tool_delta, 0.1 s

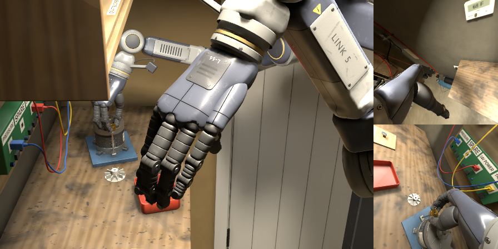R -212 701 1270, 1 100 1, -64 2 -77, 15, tips 16 30 124, 23 60 126, 6 61 125, -10 40 59, -21 40 53. L -6 326 496, -8 100 6, 66 1 75, 96, tips 15 12 123, 21 -106 124, 4 -106 125, -13 -107 122, -28 -104 102. Base. Camera 1678, 0 48 88, 100 0 0

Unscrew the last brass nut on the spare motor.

R499501500499500454485t499506499i499496499m500497499r500500500l500500500 L501500500 B500500500
